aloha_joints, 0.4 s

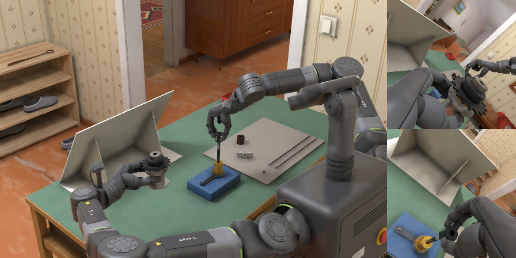R joints 127 33 -105 103 82 -68 63, 532 -81 195, 0 0 -100, 98 18 0, 19, tips 14 29 124, 24 63 125, 5 63 126, -10 43 56, -22 42 51. L joints 123 72 -128 93 6 59 165, 452 240 222, -42 -89 -15, -91 43 0, 33, tips 16 -23 124, 23 -71 125, 5 -71 125, -10 -43 56, -22 -42 51. Torso joints 223. Base. Camera -465 872 991, 67 -56 -49, -65 -76 0
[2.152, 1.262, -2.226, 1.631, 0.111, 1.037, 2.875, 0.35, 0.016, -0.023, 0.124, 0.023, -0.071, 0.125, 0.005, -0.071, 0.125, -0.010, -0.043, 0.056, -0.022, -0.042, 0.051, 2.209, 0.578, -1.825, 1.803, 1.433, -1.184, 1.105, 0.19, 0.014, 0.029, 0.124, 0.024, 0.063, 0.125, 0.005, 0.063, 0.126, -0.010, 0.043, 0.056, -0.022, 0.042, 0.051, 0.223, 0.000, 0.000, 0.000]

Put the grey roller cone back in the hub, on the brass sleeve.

[2.154, 1.263, -2.225, 1.631, 0.112, 1.038, 2.877, 0.20, 0.022, -0.061, 0.108, 0.022, -0.051, 0.119, 0.005, -0.054, 0.118, -0.010, -0.043, 0.056, -0.021, -0.041, 0.051, 2.195, 0.582, -1.831, 1.815, 1.413, -1.176, 1.118, 0.04, 0.014, 0.046, 0.119, 0.023, 0.056, 0.123, 0.005, 0.053, 0.122, -0.011, 0.043, 0.056, -0.021, 0.041, 0.051, 0.223, 0.000, 0.000, 0.000]
